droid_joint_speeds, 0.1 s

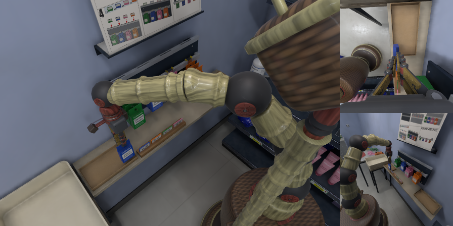R joints -57 15 20 74 0 70 123, 376 531 166, 1 0 -100, 91 41 1, 1. Torso joints 19. Base. Camera -162 466 935, 62 -16 -77, -29 -96 -3

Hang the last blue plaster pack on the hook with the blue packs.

[0.21, -0.29, -0.01, 0.21, 0.01, 0.10, -0.21, 1.00, 0.000, 0.000, 0.000, 0.00]
